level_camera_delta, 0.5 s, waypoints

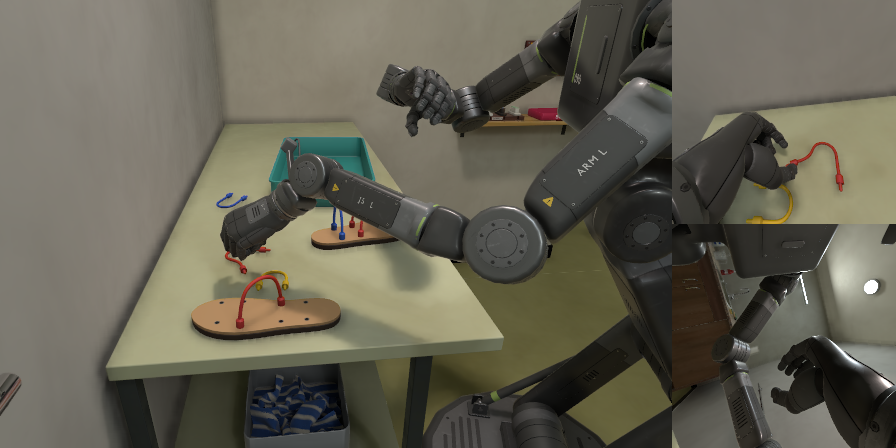R 147 161 746, -27 45 -85, 57 -64 -52, 27, tips 15 26 124, 21 68 125, 4 68 126, -12 69 122, -27 71 109. L -169 391 735, -21 87 45, 93 3 36, 16, tips 15 -25 124, 15 -68 125, 6 -44 74, -10 -40 66, -22 -39 60. Base. Camera 454, 0 42 91, 100 -1 0

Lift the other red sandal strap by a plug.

R502494499498496500500t499500500i500500500m500500500r500500500l500500500 L492550508501498497499t500500500i500500500m500500500r500500501l500500500 B500500500
